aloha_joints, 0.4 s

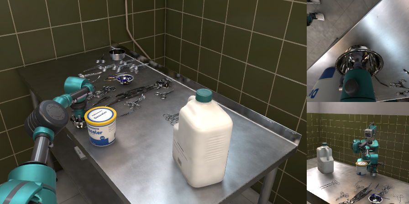R joints 136 -20 138 41 48 78 -119, 636 -74 4, 0 0 -100, 95 32 0, 0. Torso joints 361. Camera -261 -491 672, 86 12 -50, 13 -99 0
[2.381, -0.345, 2.401, 0.720, 0.830, 1.356, -2.068, 0.00, 0.361]

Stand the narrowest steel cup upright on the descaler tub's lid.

[2.426, -0.303, 2.344, 0.563, 0.845, 1.527, -2.012, 0.00, 0.361]
